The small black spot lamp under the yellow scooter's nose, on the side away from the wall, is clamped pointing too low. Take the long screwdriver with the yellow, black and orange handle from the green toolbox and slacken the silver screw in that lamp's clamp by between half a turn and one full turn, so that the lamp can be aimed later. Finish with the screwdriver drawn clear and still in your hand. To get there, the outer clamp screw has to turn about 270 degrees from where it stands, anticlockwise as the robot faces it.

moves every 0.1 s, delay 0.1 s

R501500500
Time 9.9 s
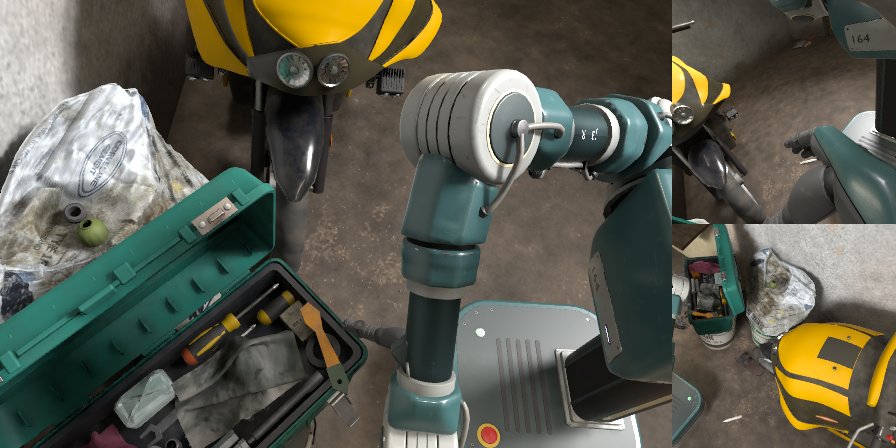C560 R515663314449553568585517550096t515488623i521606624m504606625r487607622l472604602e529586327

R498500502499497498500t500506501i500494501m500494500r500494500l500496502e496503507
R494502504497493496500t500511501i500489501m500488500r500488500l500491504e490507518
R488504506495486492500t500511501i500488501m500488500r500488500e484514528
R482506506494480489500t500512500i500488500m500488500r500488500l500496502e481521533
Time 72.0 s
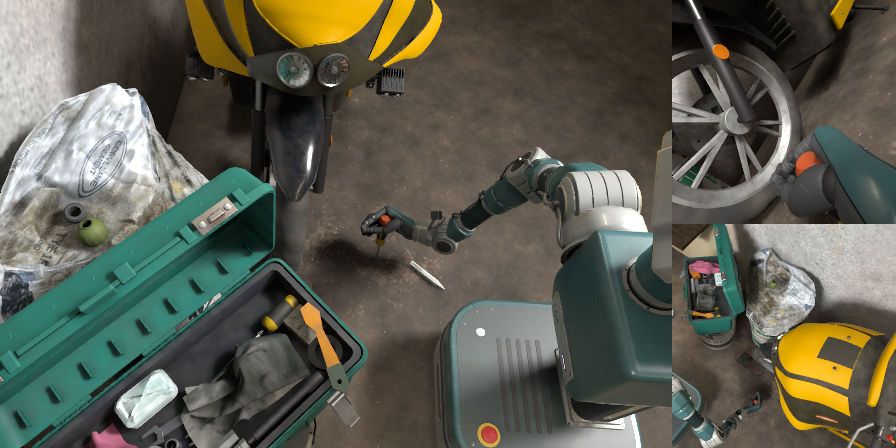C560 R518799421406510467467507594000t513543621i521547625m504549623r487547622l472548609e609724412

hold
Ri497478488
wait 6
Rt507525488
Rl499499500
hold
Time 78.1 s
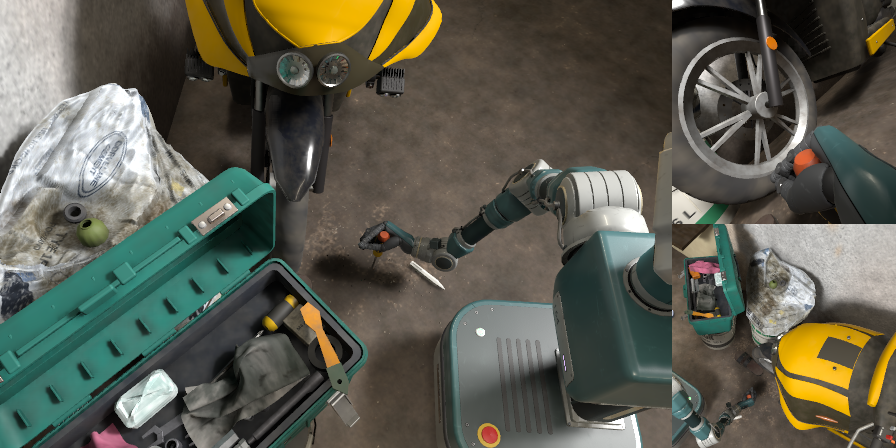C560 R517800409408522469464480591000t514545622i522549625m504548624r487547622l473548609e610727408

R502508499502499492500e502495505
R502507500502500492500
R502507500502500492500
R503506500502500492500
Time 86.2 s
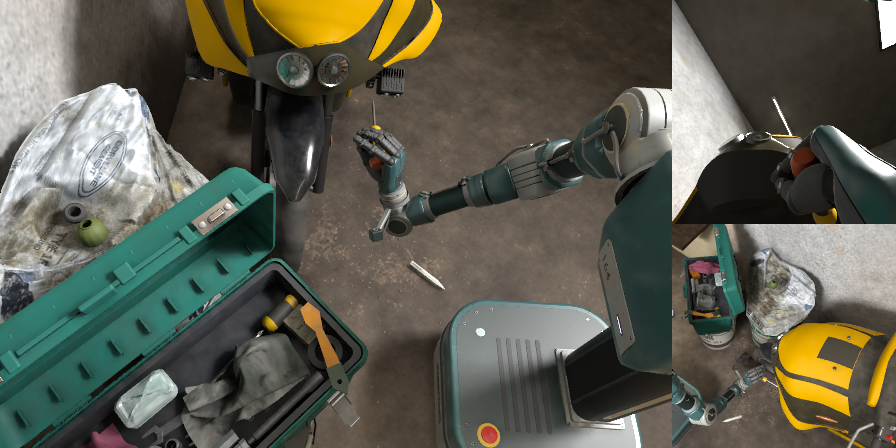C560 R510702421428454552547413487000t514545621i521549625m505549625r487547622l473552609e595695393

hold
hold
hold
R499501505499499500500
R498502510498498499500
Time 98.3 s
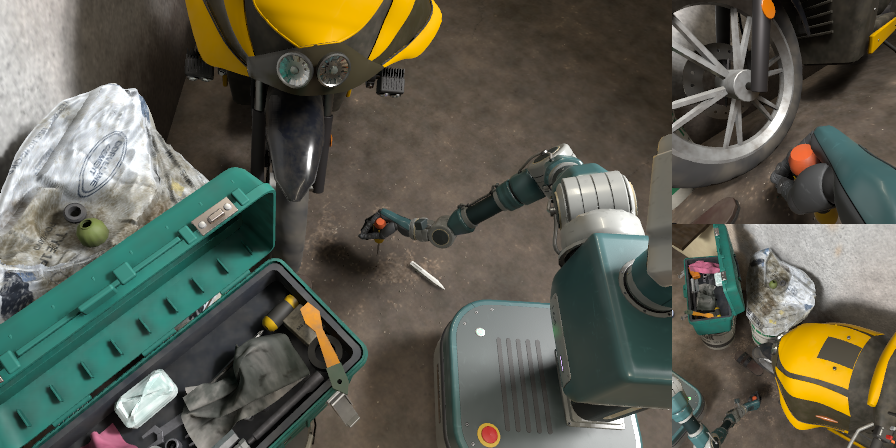C560 R518804418421552469459490590000t514546621i522548625m506549625r487547622l473553608e620722413

R504501503498501503500t504517492i498487494m499495497
R508502506496502505500t501503499i500498499m500499500
R507503504497502504500t501499500i501499500m500501500r500501500l500501500
R502502501499501502500t501499500i503499500m501501500r500502500l500502500
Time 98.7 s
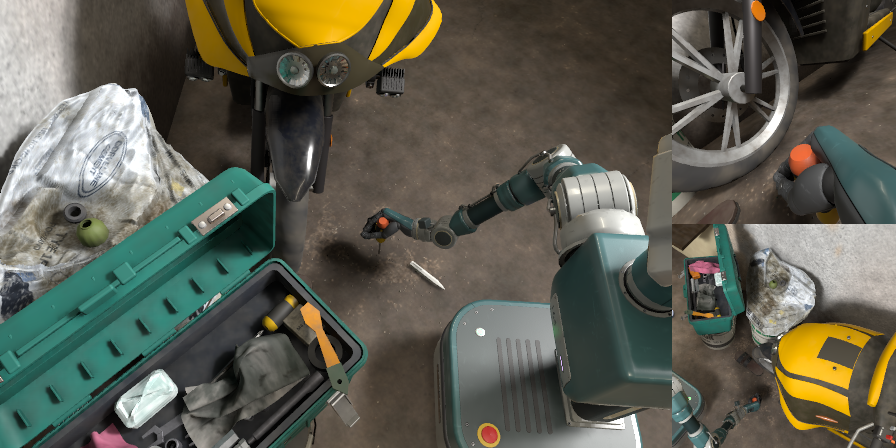C560 R520805420418548469460492591000t513545621i520551626m505550625r487547622l473553608e620722413

Rt500498499i501500499m501502499r500503500l500503500
R500500500499500501500t500498500i501503501m501503500r500503500l500503500
R500498500497501505500t500490501i501509499m500508500r500511500l500507500
R500496501496502509500t501487502i501513499m500508500l499507501
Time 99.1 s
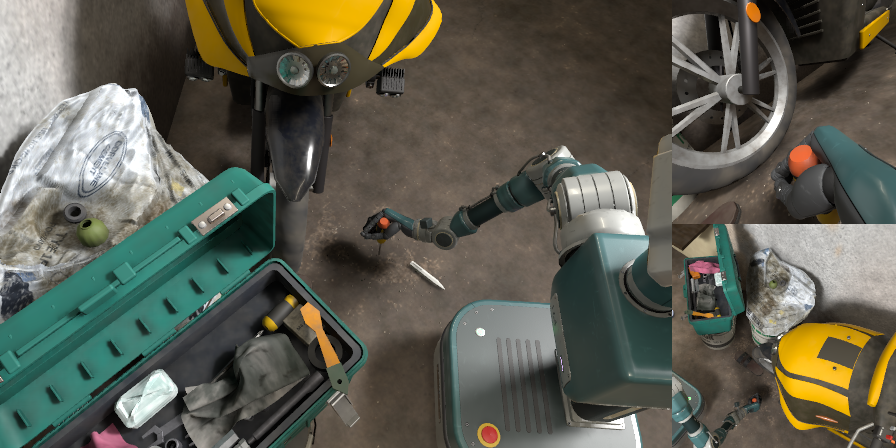C560 R520805420416544469462492592000t514540622i522554627m506554625r487553621l473558608e619723412

R499495500495502512500t501488502i499513499m499507500r500508500l499506501
R499494500494502513500t501496502i499503500r500505500
R499494500493502513500t500501501m499502500l500501500
R500494501494502513500
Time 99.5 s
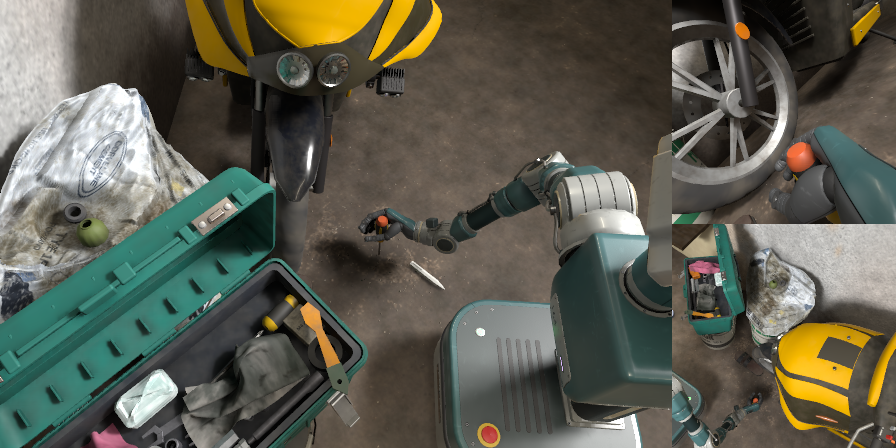C560 R519802420409527468465494594017t515531624i522563626m505561625r487562621l472564609e617726410

R500494500494502513500
R500494500494501513500
R500493500494501513500
R500494500494501512500
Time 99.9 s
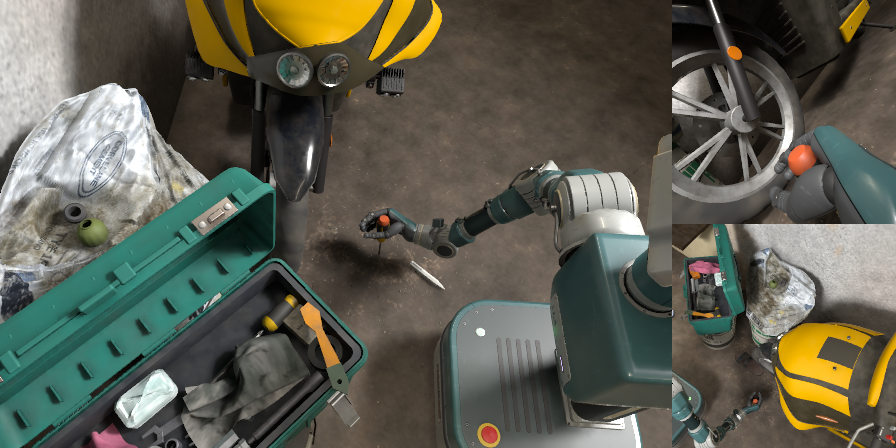C560 R519799420405507468468496595015t515532624i522562625m505562625r487562621l472564609e613730406

R500494500494500512500
R500494501494500512500
hold
R500498500499500503500
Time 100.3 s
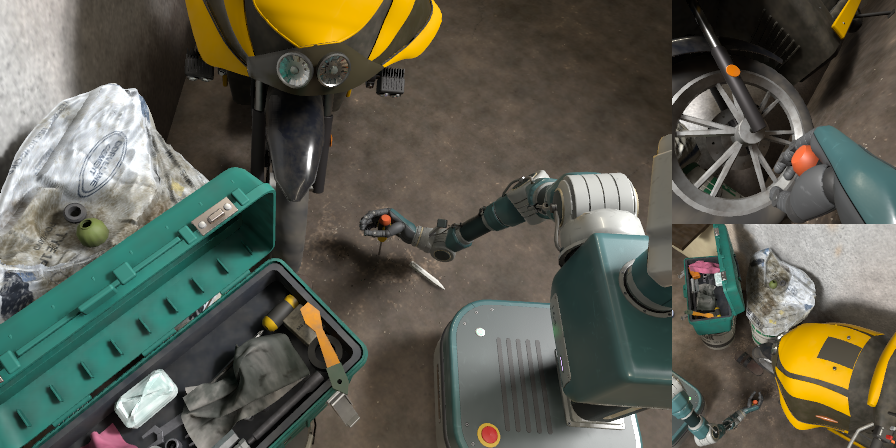C560 R519796420405491469469499595015t515532624i521562625m505562625r487562621l472564609e610733403

hold
hold
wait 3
R500500501
hold
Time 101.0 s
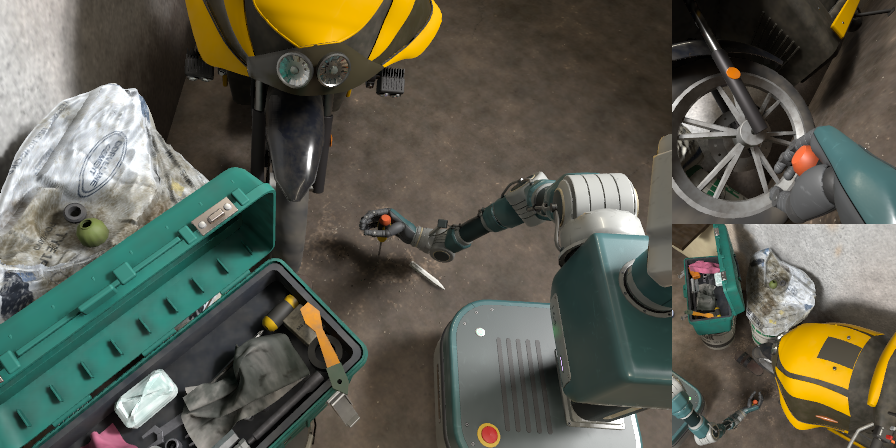C560 R519796421406491468468499595015t515532624i521562625m505562625r487562621l472564609e609733403

hold
hold
hold
Rt504502501i500504501m499501501
Rt528514497i501526501m499513505r500505502l500501500
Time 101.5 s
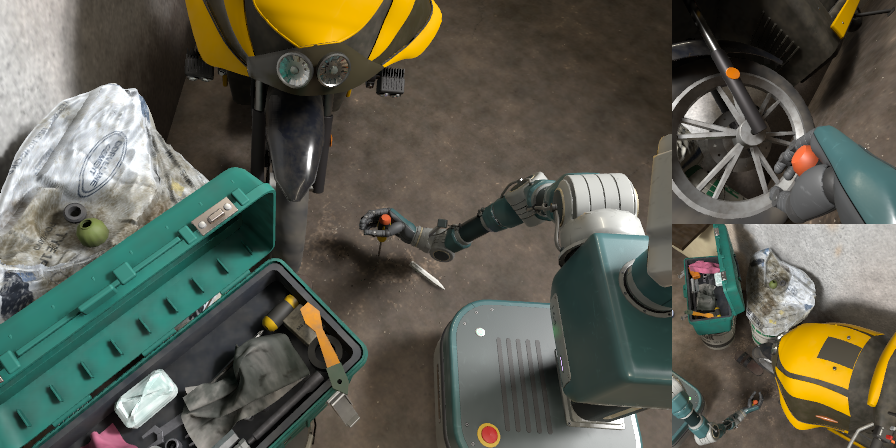C560 R519796421406491468468499595015t515532624i522562626m505562625r487562621l472564609e609733403

Rt546531485i503554492m499546504r498527504l496512500
Rt543546468i504565478m500571489r496554496l492529496
Rt518552458i504549474m501565478r496563482l490543487
Rt495543464i502526481m501542476r497550474l492543478
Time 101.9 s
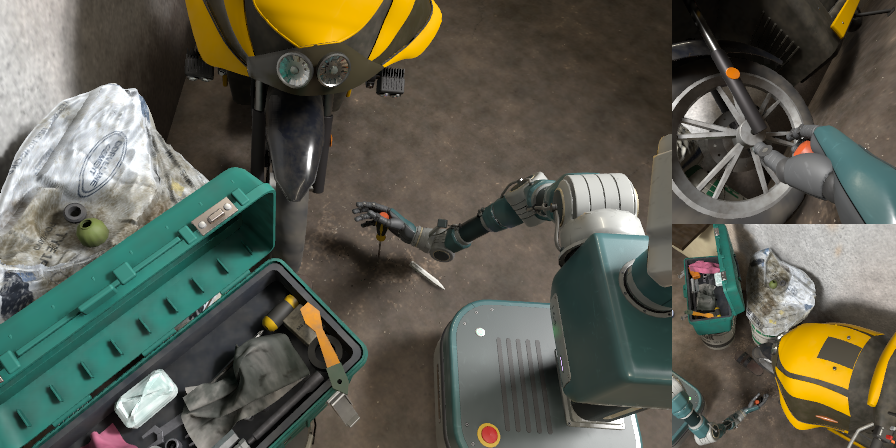C560 R519796421406491468468499595038t568579594i526632608m504633619r483617619l464594605e609733403

Rt489524480i501510490m501516487r499526481l495527482
Rt493508494i500500499m500504496
Rt499500501i499482511m500491506r501499501l499502498
Rt502497503i497461511m500467514r502480512l502492506
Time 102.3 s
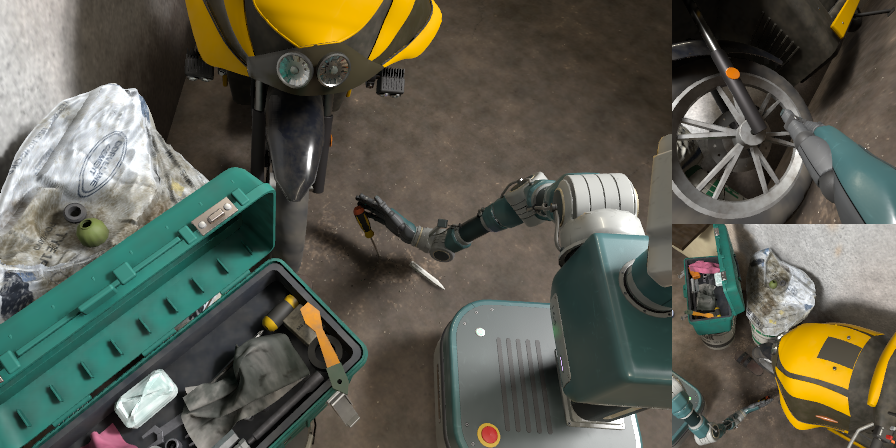C560 R519796421406491468468499595026t559603575i526638603m504648607r482642600l459621588e609733403

Rt507493504i497451502m500449508r503456513l505472512
Rt505495502i498462493m500452497r503449502l507458505
Ri499482494m500472493r502461493l506462496
Ri500493496r501481493l503478493
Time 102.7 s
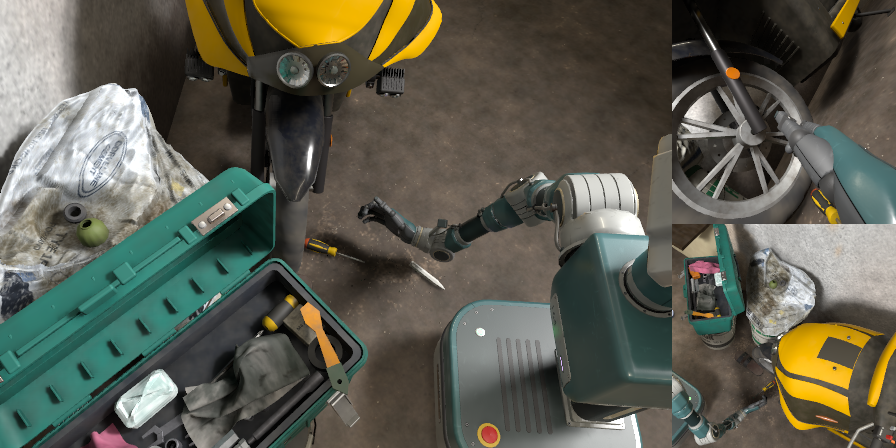C560 R519796421406491468468499595000t564597578i523583607m504588613r486585609l467577595e609733403

Rt500499502m500496498
Rl501497498
Rl501499499
hold
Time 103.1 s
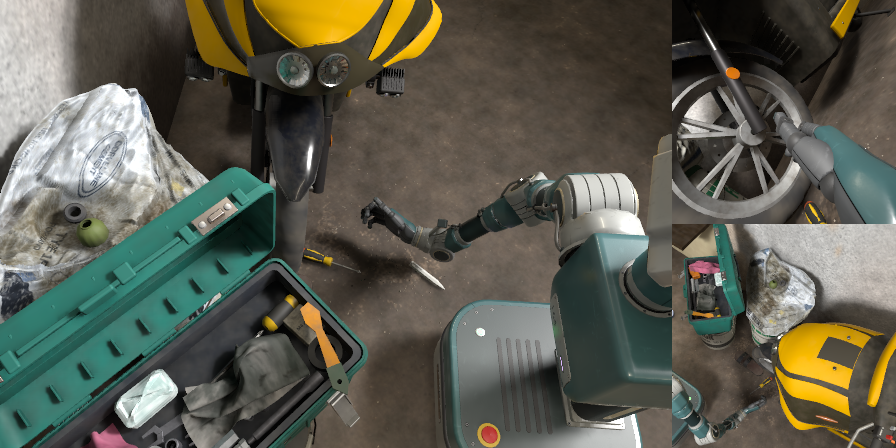C560 R519796421406491468468499595000t564596580i523580605m504585612r487579606l468569591e609733403

hold
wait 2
Rt501500500i500500501
Rt509489506i500503507m500501501
Rt511462525i499511517m500504505r500502504l500502504
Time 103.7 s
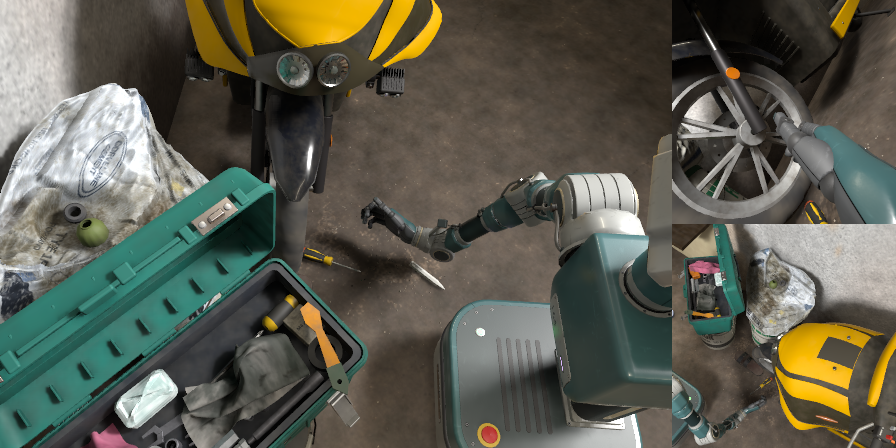C560 R519796421406491468468499595000t564596580i523580605m504585612r487579606l468569591e609733403

Rt493431539i499524516m500514511r500513512l502512512
Rt454413536i498521509m500516511r501523514l503525513
Rt447433519i499508503m500515507r501522509l503530505
Rt459464503i499501500r501511503l502519499
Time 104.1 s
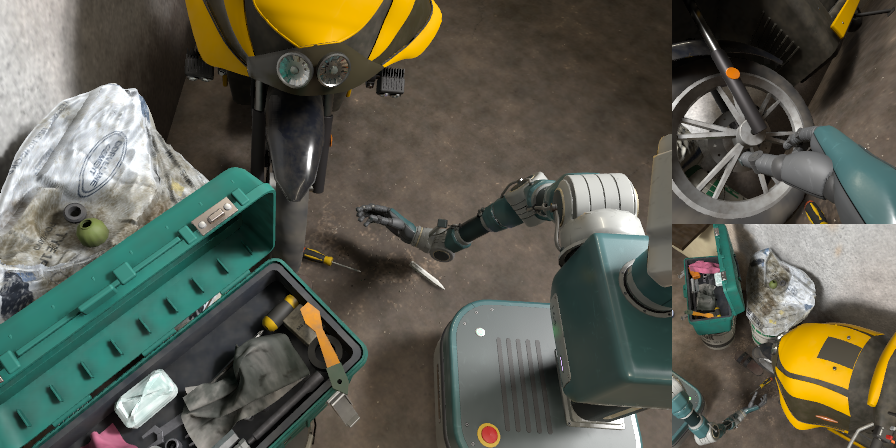C560 R519796421406491468468499595075t546514625i522607624m504601624r487598620l471590605e609734403

Rt481483497r500505501l502506499
Rt491492497r500502500l501502499
hold
Rt498503501i500497501m500499500r500499500
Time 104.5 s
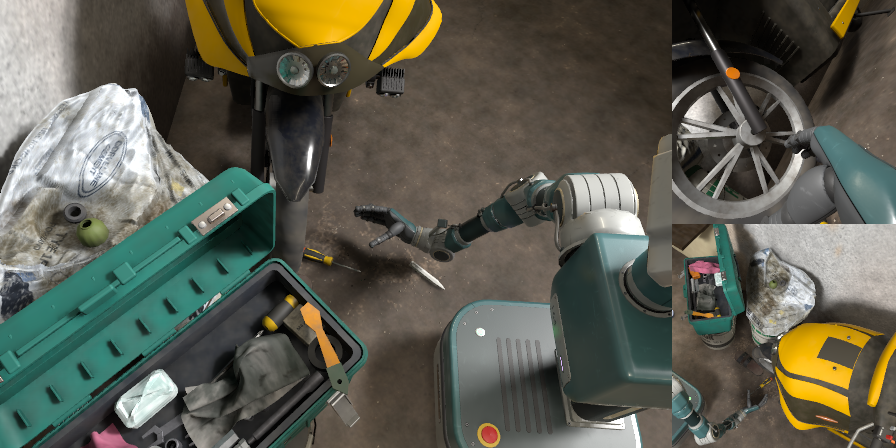C560 R519796421406491468468499595096t517489623i521606624m504606625r488607622l472602603e609734403

R498501500499496497500t499511501i500488501m500493500r500493500l500497502
R494505502498491492500t500516501i500484501m500488500r500488500l500492504
R492507503497487488500i500487500m500488500r500488500
R491508502497487487500t500511500i500488500m500488500r500488500l500493503
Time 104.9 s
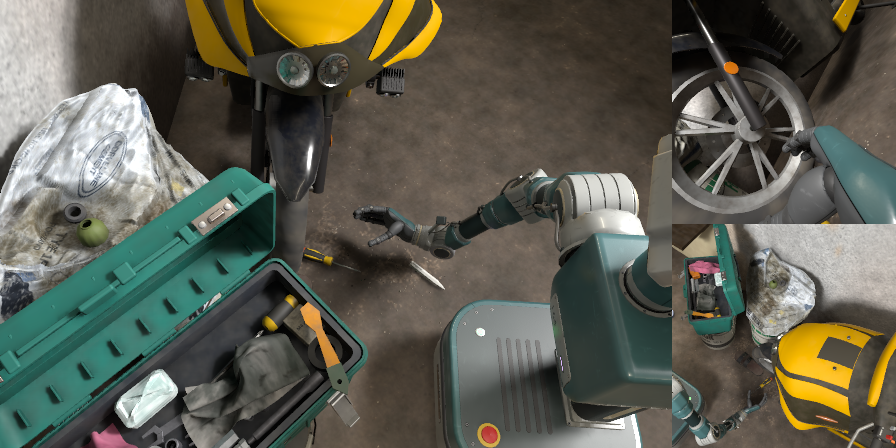C560 R518798421408496461461503592077t515502624i521591625m504597625r488597622l472598606e608730407

R492508501497487487500t500512500i500487500m500488500r500488500l500493503
R491507500498487487500t500507500i500493500m500488500r500488500l500489503
R491506500498487486500t500505500i500495500m500489500r500489500
R491506499498488486500t500503500i500497500m500495500r500495500l500494500
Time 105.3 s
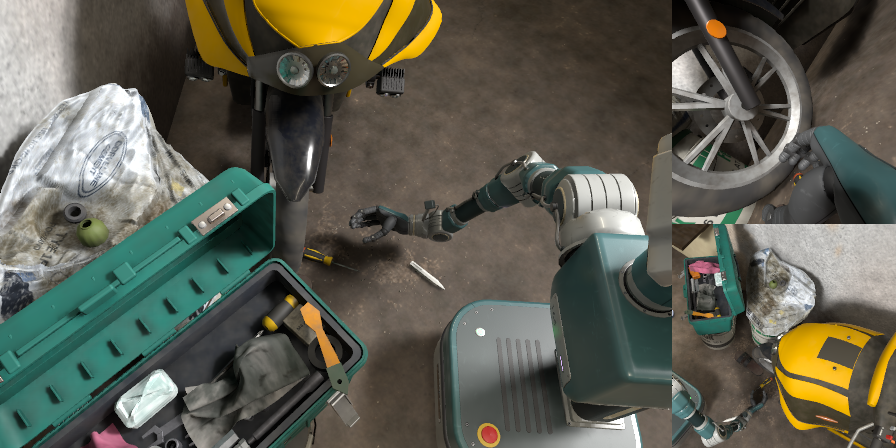C560 R515802421417510445447515583053t515513624i521579625m504582625r488582622l472586610e604724414

R490506498499489486500t500503500m500496500r500497500l500497500
R490506497499490486500t500503500l500496500
R490505496500491485500t500504500i500497500l500496500
R490505495500491485500t500499500i500500501l501500500
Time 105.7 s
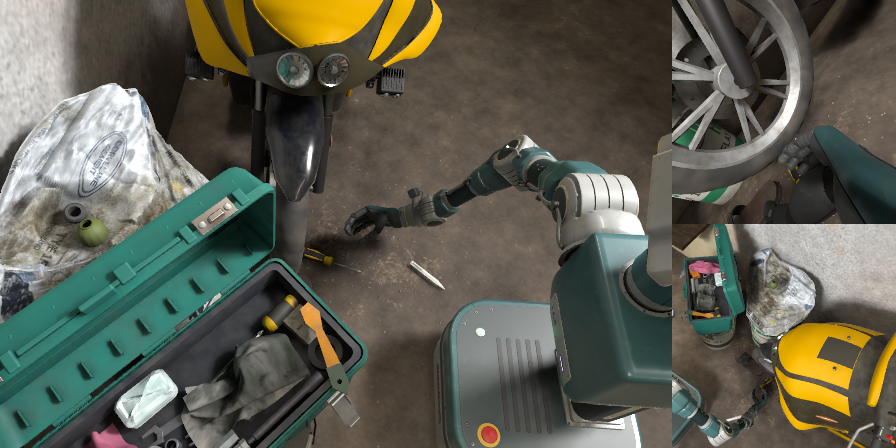C560 R512805420428523434440526575046t515516624i521576625m504576625r488577622l472582610e600720419

R489505493501492485500t500501500i500501500l500499500
R489506491502493485500i500501500
R489506489503494486500t500501500
R489506488504495486500
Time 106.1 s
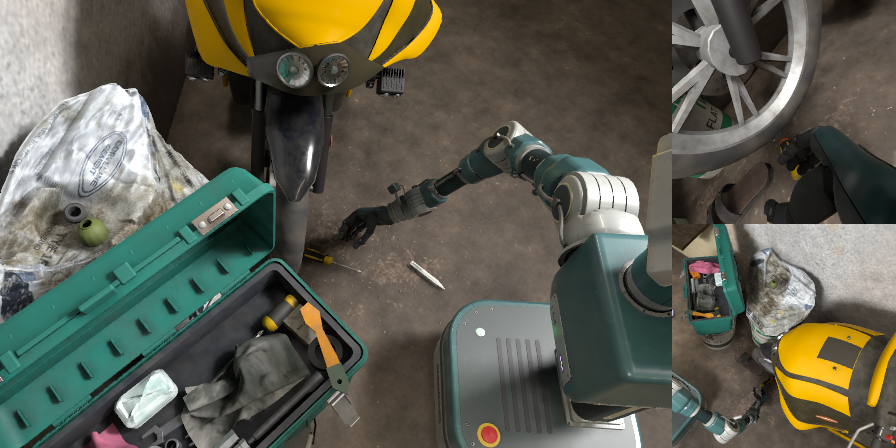C560 R508808417442537428439538569044t515517624i521576625m504576625r488577622l472579610e594714423

R489505486505496485500
R489505484507498484500
R490503484509501484500
R491501483511503485500
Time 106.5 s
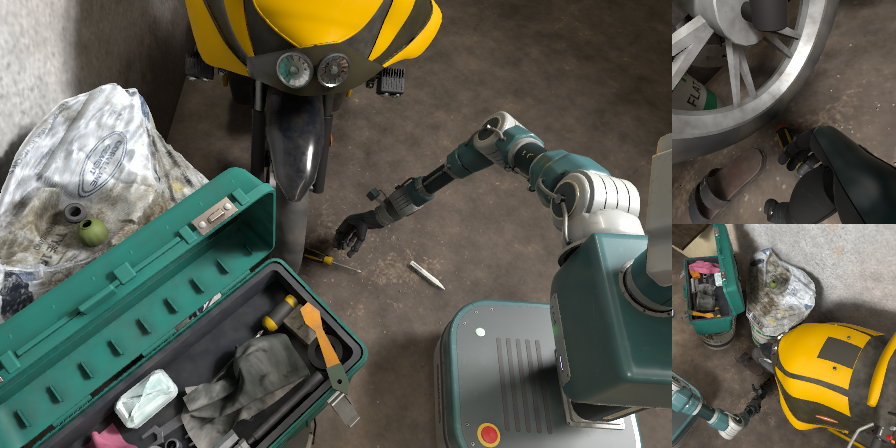C560 R504811412455553428444546569044t515518624i521576625m504576625r488577622l472579609e588710426

R494499487511505486500
R497498492511507488500
R500496499510508491500
R502496501510508494500
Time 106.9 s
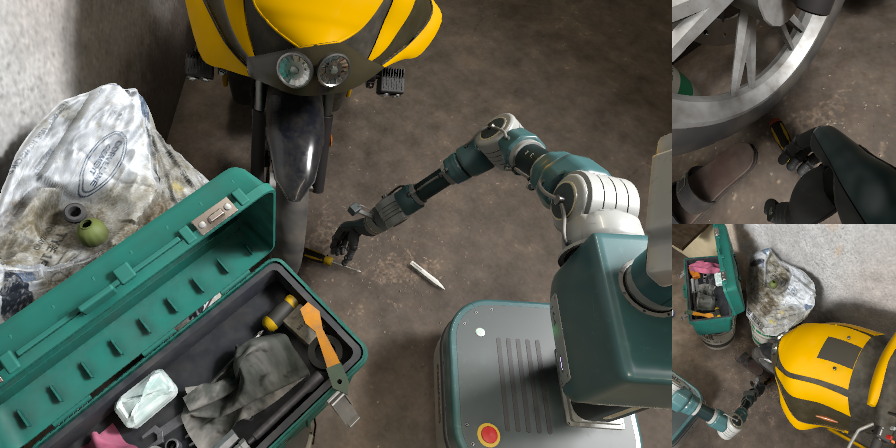C560 R502812407463572442459543580044t515518624i521576625m504576625r488577622l472579609e592713424

R503496503510508496500
R503495504510508497500
R503494504510509498500
R502492505511509500500
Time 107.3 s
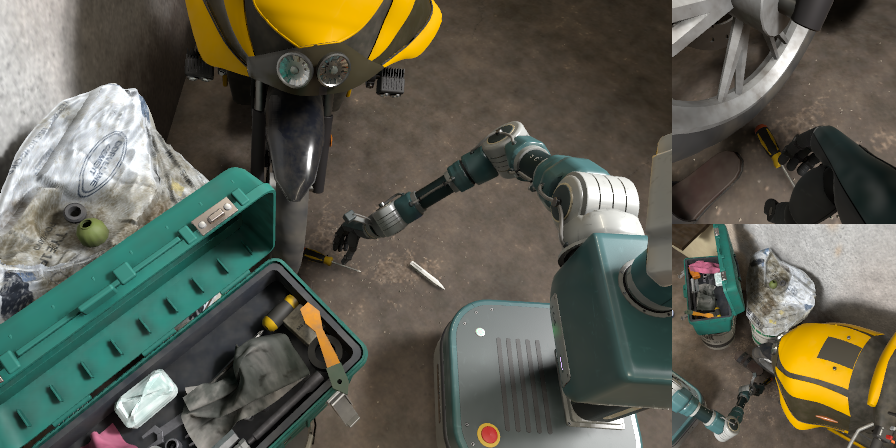C560 R502810409461581457471534590044t515518624i521576625m504576625r488577622l472579609e595716422

R503492504511509501500
R502491505512508501500
R502492505512509501500
R502492504512509502500
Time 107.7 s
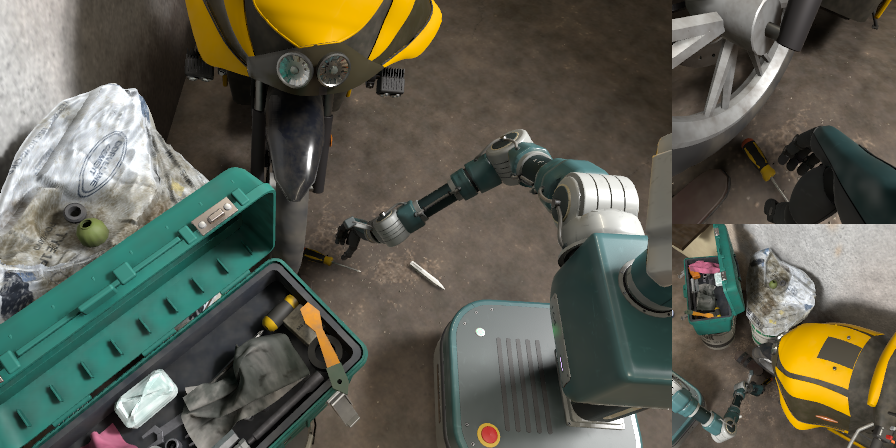C560 R503807412456587475482518597044t515518624i521576625m504576625r488577622l472579609e597720419

R500492503512509502500
R496490503512510502500
R492486498515510502500
R492481490517510502500e486518481
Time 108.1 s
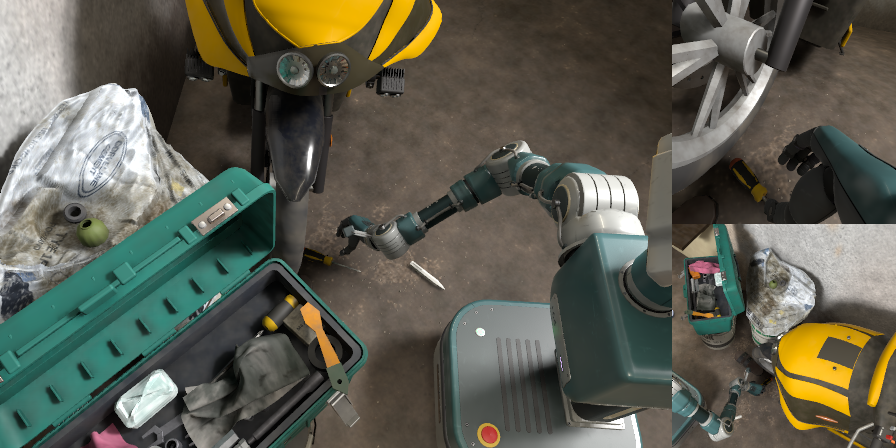C560 R502804414452588496495502600044t515518624i521576625m504576625r488577622l472579609e596725414

R494483488514507502500e488513485
R497491494507504501500
R500498499
hold
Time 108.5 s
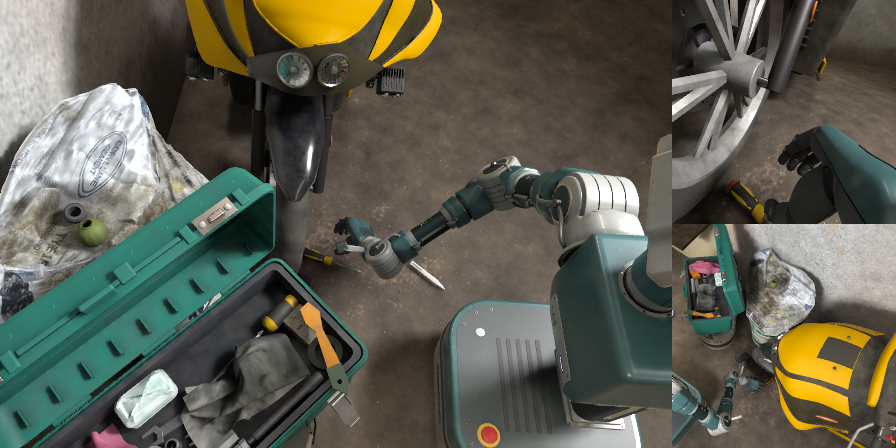C560 R500799412451586514504486599044t515518624i521576625m504576625r488577622l472579609e592729410

hold
R501500500
R500505500e500505500
R500512500e500513500
R500520499e500520500
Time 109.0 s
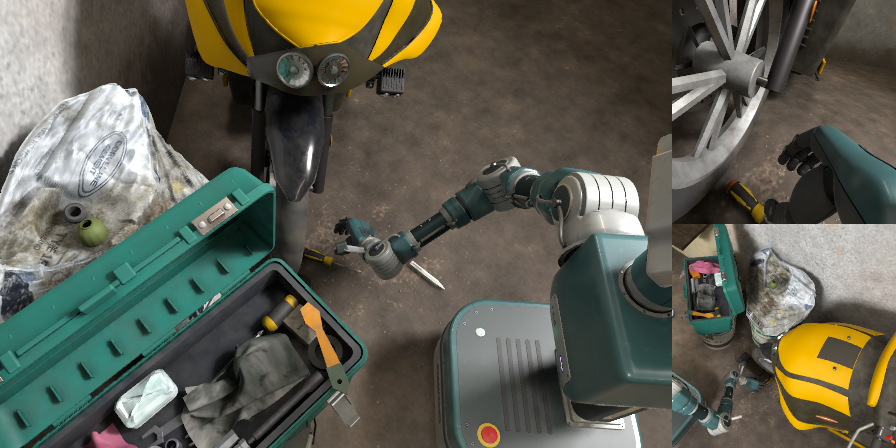C560 R500800412451586514504486599044t515518624i521576625m504576625r488577622l472579609e592731410

R500525500e500524499
R500527500e500525498
R500526500e500524498
R500522499e500522499
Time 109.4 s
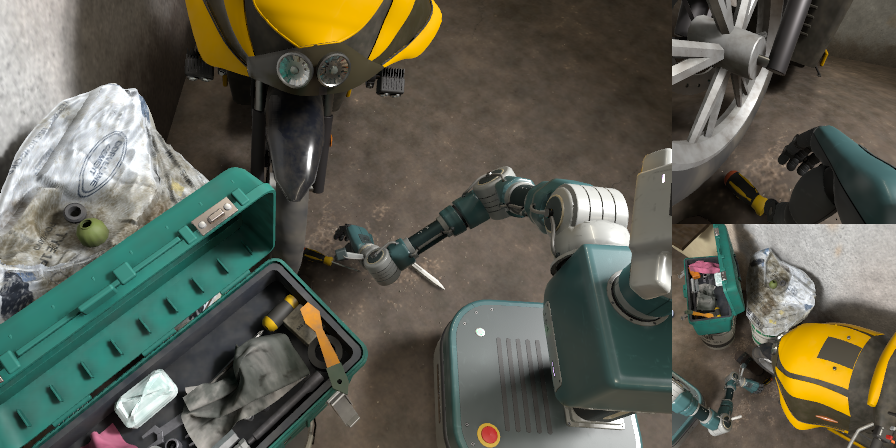C560 R500809412451586514504486599044t515518624i521576625m504576625r488577622l472579609e592738409

R500520499e500521500
R500520500e500521500
R501520500e500521501
R501520500e500522501
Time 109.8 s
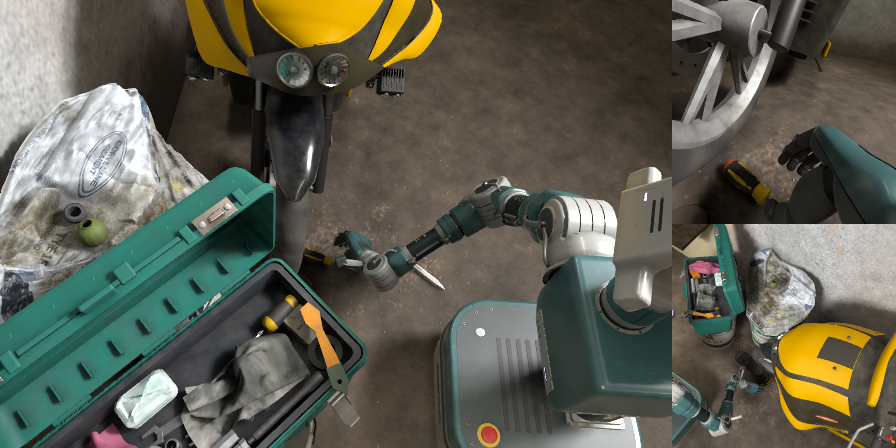C560 R500819412451586514504486599044t515518624i521576625m504576625r488577622l472579609e592749409

R500518499e501522502
R500514500e501519503
hold
hold
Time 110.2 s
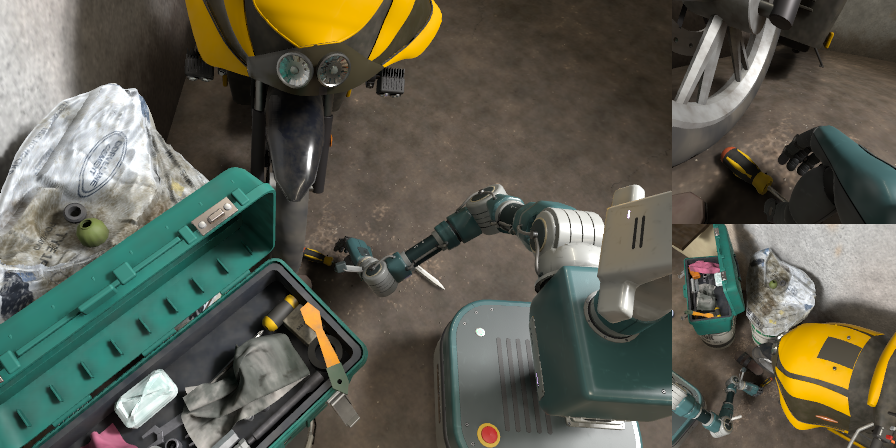C560 R500826412451586514504486599044t515518624i521576625m504576625r488577622l472579609e593756410

hold
hold
hold
hold
R493504502
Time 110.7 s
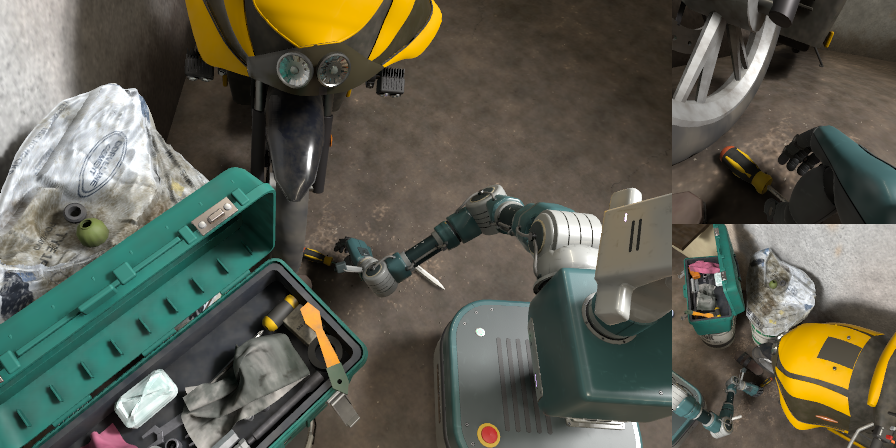C560 R500826412451586514504486599044t515518624i521576625m504576625r488577622l472579609e592756410

R487508505
R482513507500500501500
R481515507
R484515505
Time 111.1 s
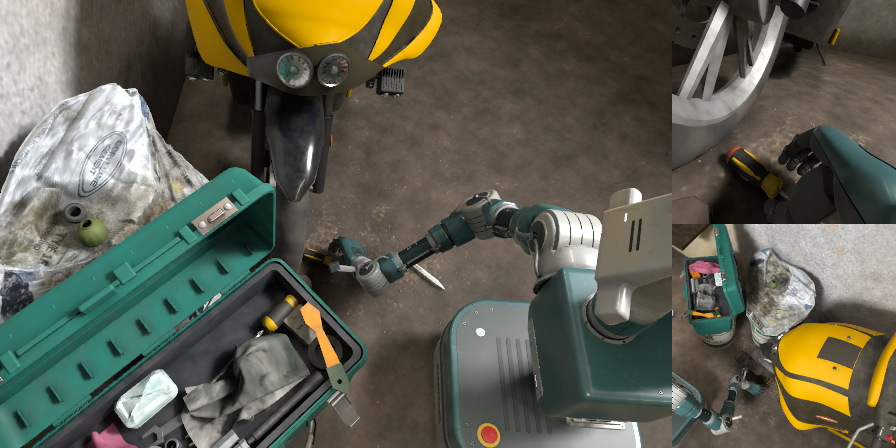C560 R495830414450586514504486599044t515518624i521576625m504576625r488577622l472579609e589758408

R489512503
R495508502
R498504501
hold
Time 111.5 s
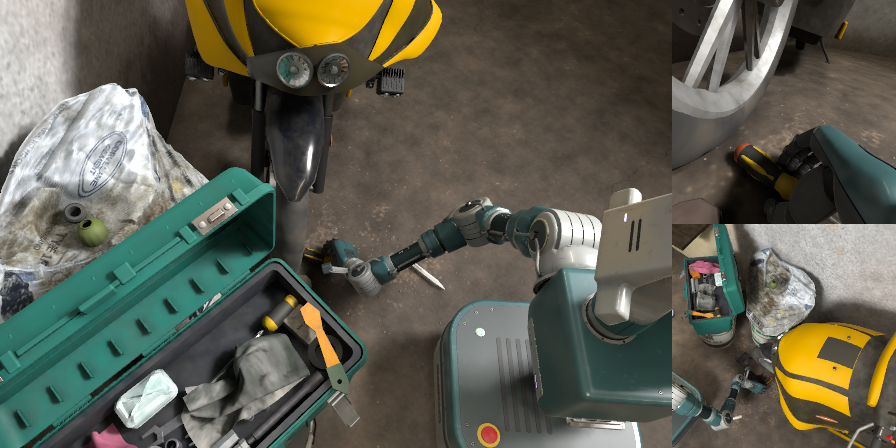C560 R491835415450586514504486599044t515518624i521576625m504576625r488577622l472579609e585760403

R500500500
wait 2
R500501500t500505500i500495500m500495500r500495500l500496500
R500502500
Rt500505500i501500500m500495500r500495500l500496500
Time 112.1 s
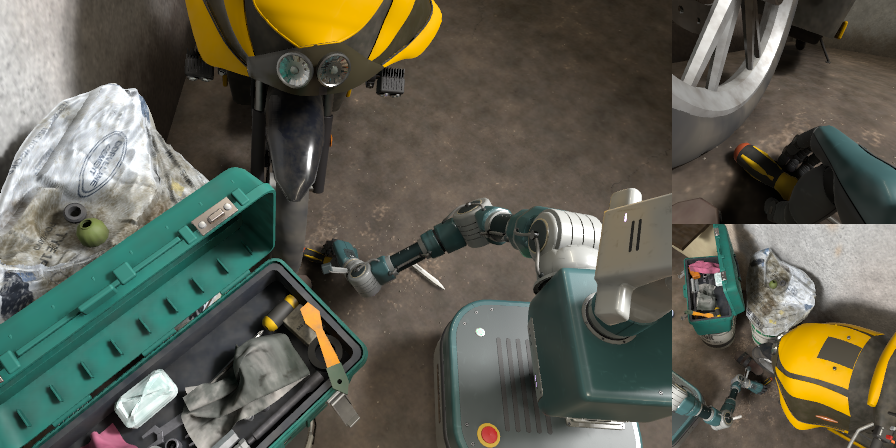C560 R491835415450586514504486599037t515521624i521573625m504572625r488573622l472576609e584760403

Rt500504500i500503500m500495500r500495500l500496500
Rt500504500m500495500r500495500l500496500
Rt500504500i500501500m500495500r500494500l501495500
Rt500505500m500495500r500494500l501495500
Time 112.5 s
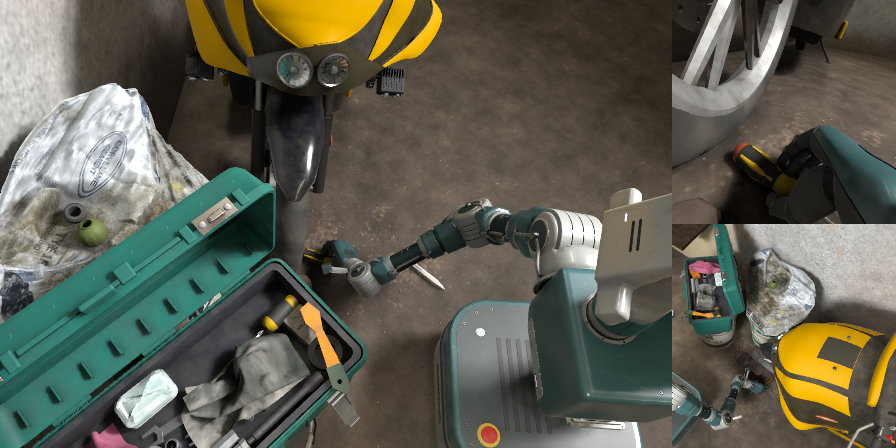C560 R491835416450586514504486599030t515525625i521576626m504566625r488571622l472571610e584760403

Rt500505500m500495500r500494499l500495500
Rt500501500i500499500m500499500l500497500
Rt501514496i500492499m500496498
Rt502527490i499485497m500492496r499499500
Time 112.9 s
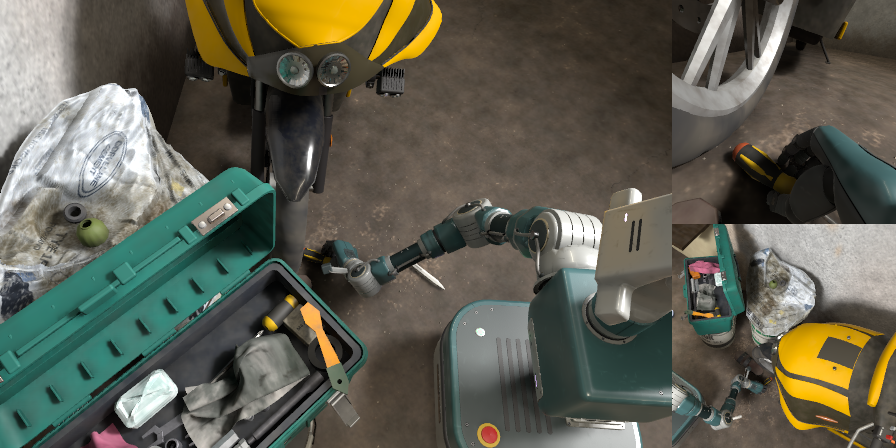C560 R491835415450586514504486599028t515527625i521575625m504565626r488567622l472566610e584760403

R500500499t503535484i499482495m500489495
R503497498t503531486m500486494r500498500
R507494497500498500500t503530487i500482495m501483493r500496500l500499500
R517491495500494500500t502526490i500484496m501484494
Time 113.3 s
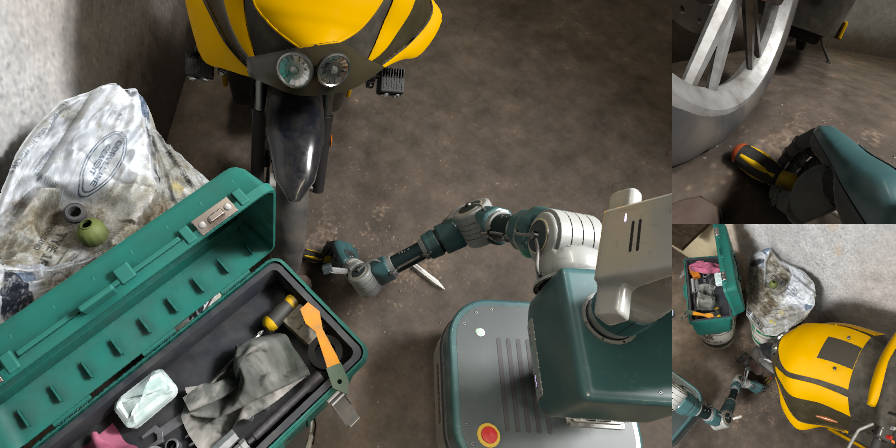C560 R492835415450586513503486599021t516533623i521571625m504567626r488565622l473566610e586760404

R525490493500490500500t501519493i500488497m501486494e525486522
R529493493500487500500e527482525
R528497497500485501500t501522492m500485494e525480524
R527499503500485500500t502526490i499487497
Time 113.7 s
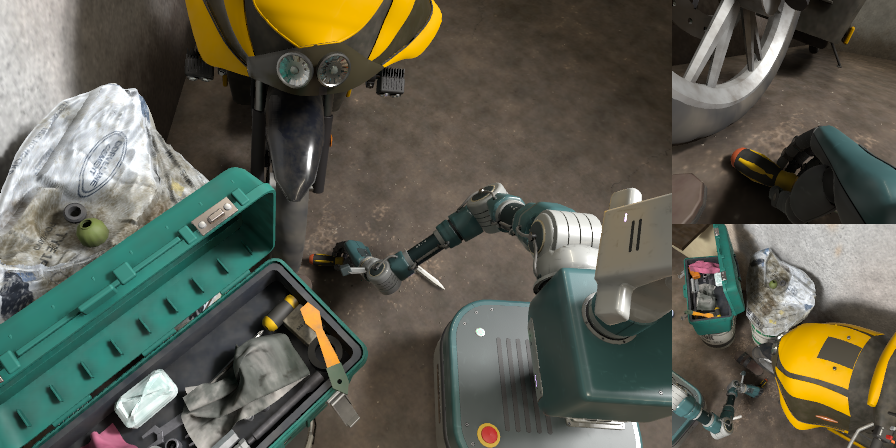C560 R502832412449586505486486598021t516532623i521570625m504566626r487563622l472565610e596753413

R527499507500485500500t503529487i499485496m501484493
R527499511500485500500t503530487m501483493
R528499513500485501500t503531486i500483495m501482492r500499500l500498500
R527499516500485501500
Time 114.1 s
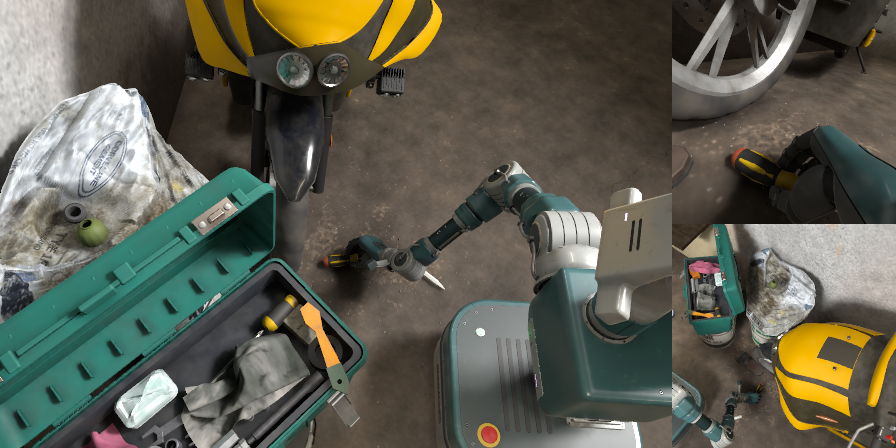C560 R512832415449586495469486594021t515533623i520570625m503566626r487563622l472565610e602746420

R527500517500485500500
R527503518501486500500e520481510
R526505517501487500500e524490502
R519507512500490500500e521499497
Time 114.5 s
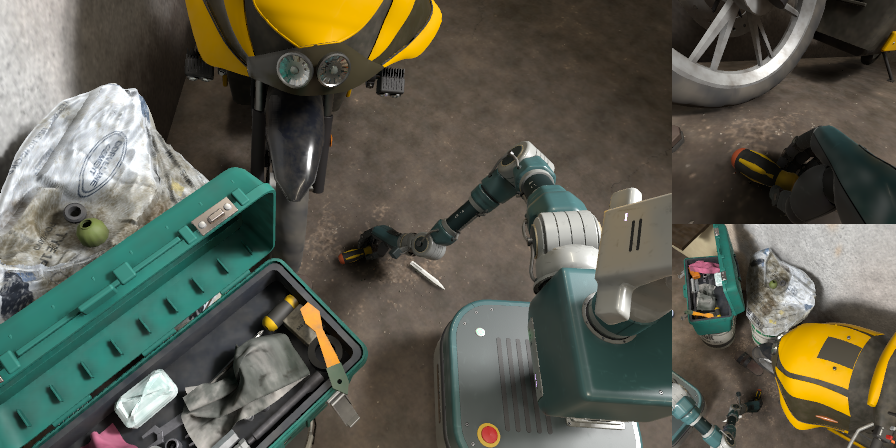C560 R524833422451586484448486584021t515533623i521570625m503566626r487563622l472563610e612735426

R510506507m502481492r501494498e512503495
R504505502
Rt501524491i500487497m501483493r500496498
Rt500521492i500489498m500485493r500498499
